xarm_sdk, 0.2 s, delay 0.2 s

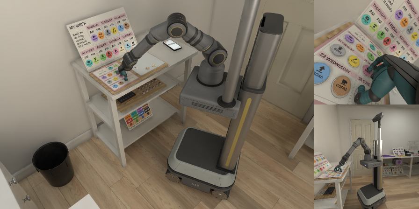R 558 99 16, 1 0 -100, 80 -60 1, 25, tips 13 13 91, 14 65 91, 5 36 62. Base. Camera -86 1085 877, 29 -67 -68, -92 -39 -1
arm.set_servo_cartesian([557.7, 98.6, 16.5, 179.5, -0.3, 53.0])
arm.set_gripper_position(261)
arm.move_thumb(12.8, 13.1, 90.6)
arm.move_index(13.5, 64.6, 90.6)
arm.move_middle(5.4, 36.3, 62.3)
base.move(0.0, 0.0, 0.0)

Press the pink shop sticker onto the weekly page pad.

arm.set_servo_cartesian([545.7, 79.4, 25.5, 179.6, -0.1, 56.0])
arm.set_gripper_position(272)
arm.move_thumb(12.9, 13.3, 91.3)
arm.move_index(12.5, 66.7, 91.7)
arm.move_middle(5.5, 36.4, 62.4)
